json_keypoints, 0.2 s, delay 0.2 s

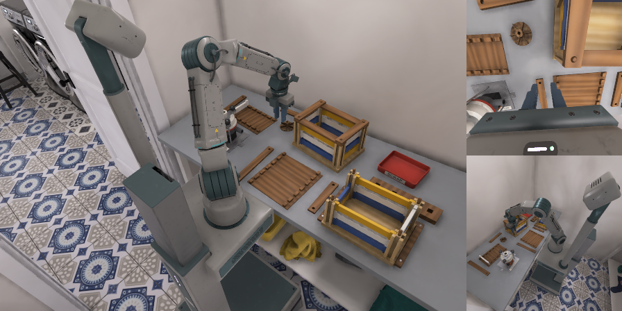R 506 93 166, 0 0 -100, -6 -100 0, 26. Base. Camera -327 -549 975, 47 55 -69, 67 -73 -13
{"arm": {"points": [505.8, 93.5, 286.0, 507.0, 115.8, 165.9, 504.4, 70.0, 166.1]}, "base": [0.0, 0.0, 0.000]}

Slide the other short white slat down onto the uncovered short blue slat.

{"arm": {"points": [537.4, 213.5, 264.7, 539.8, 236.6, 144.8, 536.6, 190.8, 144.7]}, "base": [-0.2, 0.0, 0.000]}
